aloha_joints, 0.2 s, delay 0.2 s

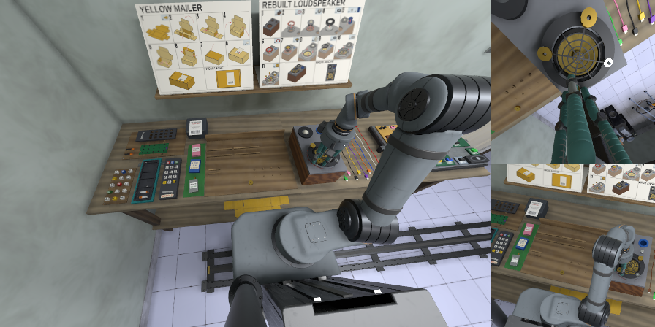R joints 85 -75 18 119 -13 50 -30, 377 -212 991, 0 0 -100, 12 -99 0, 35. Torso joints 794. Base. Camera 7 161 1613, 52 -5 -85, -10 -100 0
[1.480, -1.301, 0.321, 2.072, -0.234, 0.874, -0.529, 0.27, 0.794, 0.000, 0.000, 0.000]

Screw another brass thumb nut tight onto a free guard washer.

[1.464, -1.285, 0.312, 2.085, -0.236, 0.869, -1.427, 0.27, 0.794, 0.000, 0.000, 0.000]
